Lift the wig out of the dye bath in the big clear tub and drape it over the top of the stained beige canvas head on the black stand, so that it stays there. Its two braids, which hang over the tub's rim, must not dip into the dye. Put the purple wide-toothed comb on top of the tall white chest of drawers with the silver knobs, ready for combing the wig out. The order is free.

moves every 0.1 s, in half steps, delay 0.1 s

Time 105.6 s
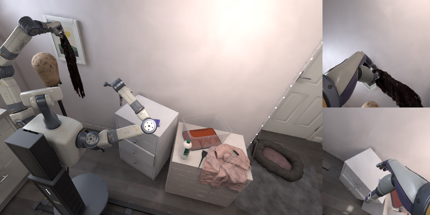C541 R444701498500600500524500597096t515488623i521606624m504606625r487607622l472604602e494692426 L348603529514582556481557420000t511463625i517448626m507455563r490457556l478458551e280636464

hold
hold
hold
hold
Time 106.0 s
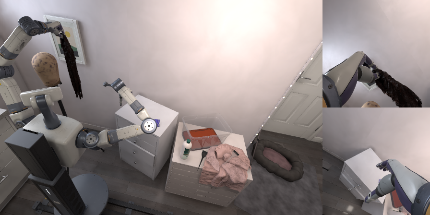C541 R444701498500600500524500597096t515488623i521606624m504606625r487607622l472604602e494692426 L348603529514582556481557420000t511463625i517448626m507455563r490457556l478458551e280636464

hold
hold
hold
hold
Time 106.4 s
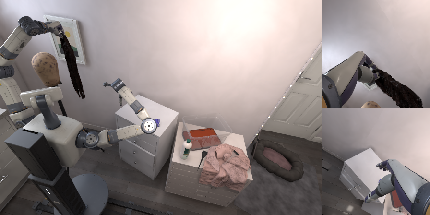C541 R444701498500600500524500597096t515488623i521606624m504606625r487607622l472604602e494692426 L348603529514582556481557420000t511463625i517448626m507455563r490457556l478458551e280636464

hold
hold
hold
hold
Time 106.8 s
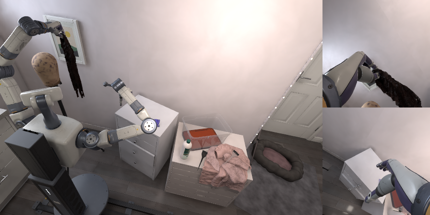C541 R444701498500600500524500597096t515488623i521606624m504606625r487607622l472604602e494692426 L348603529514582556481557420000t511463625i517448626m507455563r490457556l478458551e280636464

hold
hold
hold
hold
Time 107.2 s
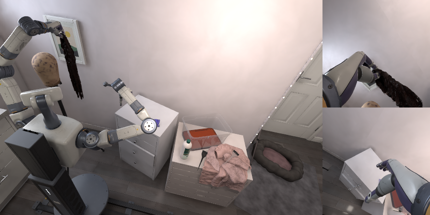C541 R444701498500600500524500597096t515488623i521606624m504606625r487607622l472604602e494692426 L348603529514582556481557420000t511463625i517448626m507455563r490457556l478458551e280636464

hold
hold
hold
hold
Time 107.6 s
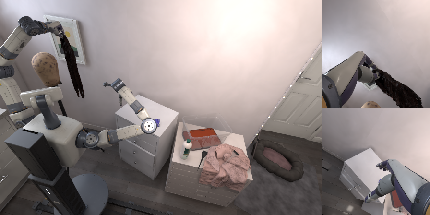C541 R444701498500600500524500597096t515488623i521606624m504606625r487607622l472604602e494692426 L348603529514582556481557420000t511463625i517448626m507455563r490457556l478458551e280636464

hold
hold
hold
L474496511e486512518
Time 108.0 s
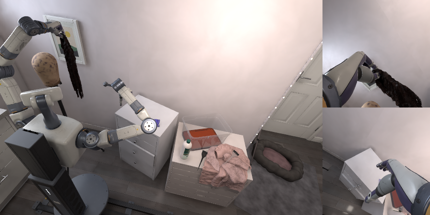C541 R444701498500600500524500597096t515488623i521606624m504606625r487607622l472604602e494692426 L348603529514582556481557420000t511463625i517448626m507455563r490457556l478458551e280636464

L446494522e476524535
L421494536e467534548
L413494539e468534542
L410494540e467528526
